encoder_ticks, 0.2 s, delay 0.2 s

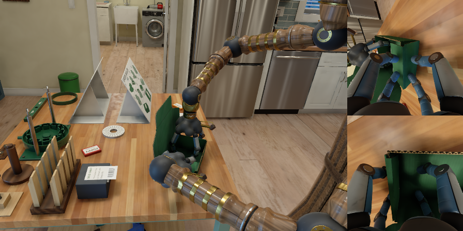R joints 51 74 -115 105 67 -72 30, 596 -224 21, 0 0 -100, 85 53 0, 91, tips 0 -55 179, 56 0 179, 0 56 179, -54 1 179. L joints 45 50 -89 85 98 -68 -30, 635 1 75, -19 -75 -64, -58 61 -55, 54, tips 0 36 179, 38 0 179, 0 -37 179, -35 -10 179. Torso joints 393. Base. Camera 662 791 748, 1 -88 -48, -100 -3 5
2625,2889,743,3245,2807,1231,2388,91,0,-55,179,56,0,179,0,56,179,-54,1,179,2560,2616,1034,3011,3164,1274,1708,54,0,36,179,38,0,179,0,-37,179,-35,-10,179,393,0,0,2048

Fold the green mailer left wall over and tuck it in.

2601,2883,729,3226,2798,1215,2404,76,0,-54,179,66,7,182,1,48,179,-51,4,178,2524,2654,1007,3053,3113,1304,1805,54,0,37,179,37,0,178,0,-36,179,-40,-4,180,391,0,0,2049
